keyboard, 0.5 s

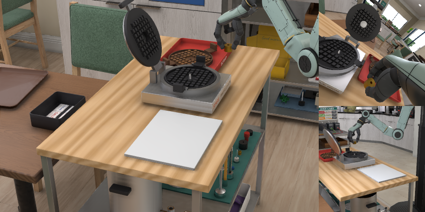R 246 778 1905, 0 100 0, -89 0 46, 22, tips 19 35 148, 31 76 150, 8 76 149, -14 51 68. Base. Camera 1785, -1 48 88, 100 3 0

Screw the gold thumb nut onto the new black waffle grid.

> a79 r2 s68 q32 x15
